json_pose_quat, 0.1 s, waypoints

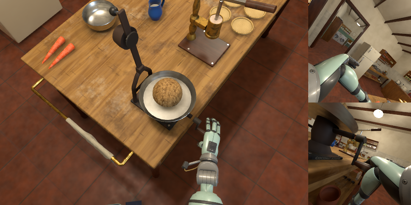R 537 -599 800, 60 -5 -80, 71 -44 56, 96, tips 15 -12 123, 21 105 124, 4 106 125, -12 106 121. L 437 428 1197, 76 -61 -23, -64 -76 -10, 96, tips 15 12 123, 21 -106 124, 4 -106 125, -13 -107 122. Camera 253 -383 1785, 41 -2 -91, -11 -99 -3
{"right": {"position": [0.537, -0.599, 0.800], "rotation": [0.188, 0.809, 0.496, 0.254], "gripper": 0.096, "thumb": [0.015, -0.012, 0.123], "index": [0.021, 0.105, 0.124], "middle": [0.004, 0.106, 0.125], "ring": [-0.012, 0.106, 0.121]}, "left": {"position": [0.437, 0.428, 1.197], "rotation": [0.174, 0.724, -0.297, 0.597], "gripper": 0.096, "thumb": [0.015, 0.012, 0.123], "index": [0.021, -0.106, 0.124], "middle": [0.004, -0.106, 0.125], "ring": [-0.013, -0.107, 0.122]}}

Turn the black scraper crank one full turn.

{"right": {"position": [0.526, -0.601, 0.809], "rotation": [0.191, 0.806, 0.499, 0.256], "index": [0.021, 0.106, 0.124], "ring": [-0.012, 0.107, 0.121]}, "left": {"rotation": [0.173, 0.724, -0.298, 0.598]}}
